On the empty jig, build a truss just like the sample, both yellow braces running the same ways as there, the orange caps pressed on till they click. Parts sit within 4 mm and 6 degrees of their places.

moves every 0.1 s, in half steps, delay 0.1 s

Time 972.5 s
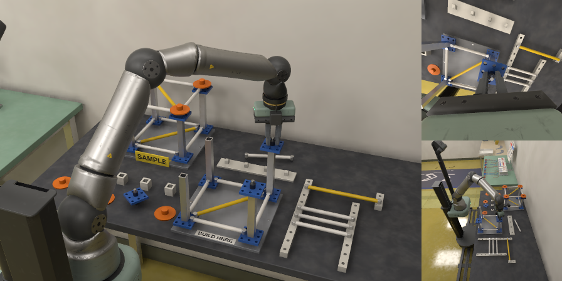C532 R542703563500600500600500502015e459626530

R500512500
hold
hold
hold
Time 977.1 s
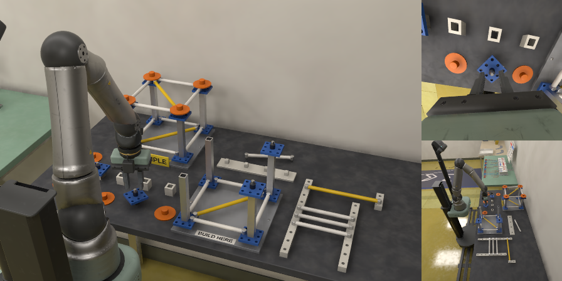C532 R437741560500600500600500491031e418607511

R500522500
R500518500
R500510500
R500506500
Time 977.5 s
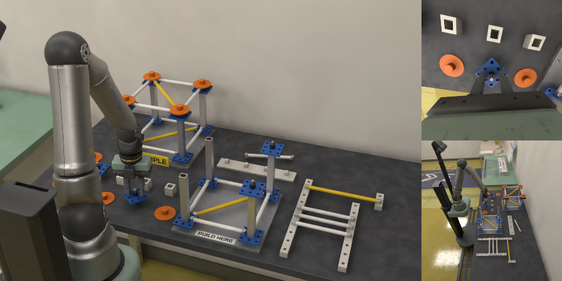C532 R437745560500600500600500491031e418610517

hold
hold
R500498500500500500469
hold
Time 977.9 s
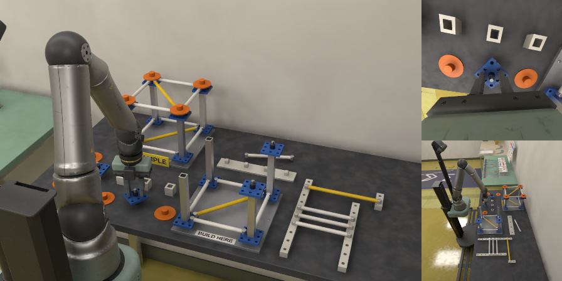C532 R437746560499600500600500491027e418610518

R500500500
hold
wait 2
R500488500
R502474499
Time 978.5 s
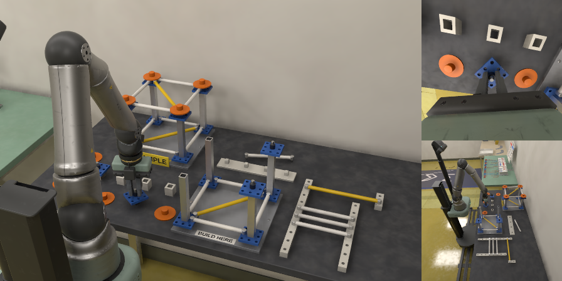C532 R437746560500600500600500491015e418610517

R507454501500496500500
R517434508500490500500
R536424513500486500500
R552424519500482500500
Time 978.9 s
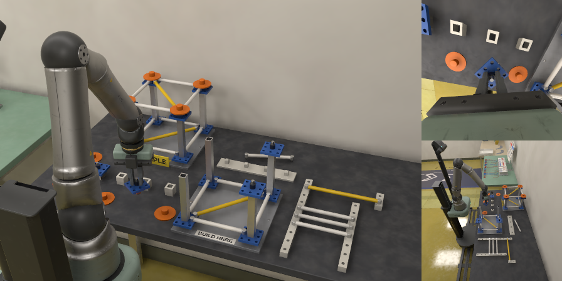C532 R440734561499600500600501496015e419606508

R562428523500478500500
R568432525499476498500
R574436524499476498500
R577440525500474500500
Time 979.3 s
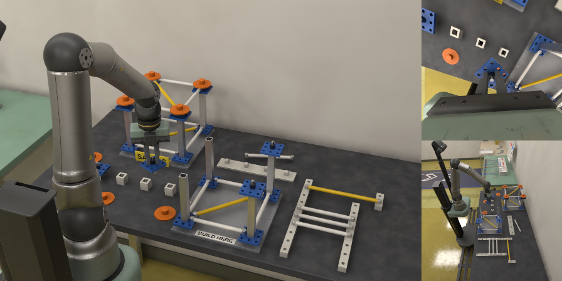C532 R455718566500600500599500513015e423605501

R577444527500472500500
R576446530500474500500
R578446529500474500500
R580446528500476500500
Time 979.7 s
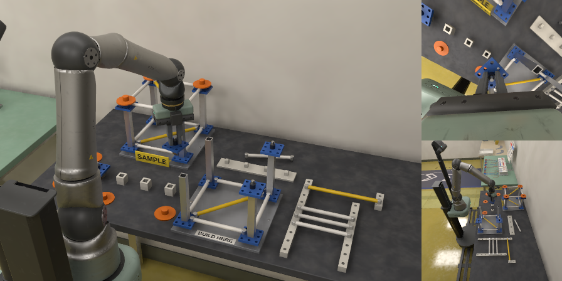C532 R472705572499600500594501534015e426606505

R580450528500478500500
R577456527499480498500
R569470522499486498500
R552486519500492500500
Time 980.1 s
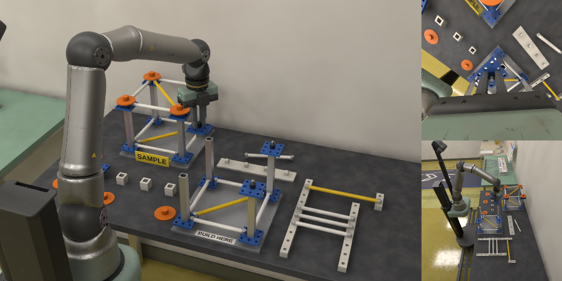C532 R489694578499600499587501549015e431609513

R529506511500496500500
R510518502502498499500e499506513
R502512499
hold
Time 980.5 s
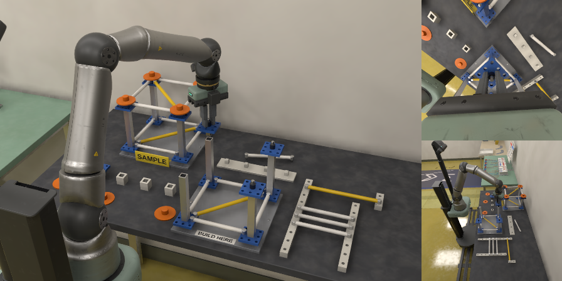C532 R495696580499600499586501551015e434612519

hold
hold
R497504499
R497508499
R499512498
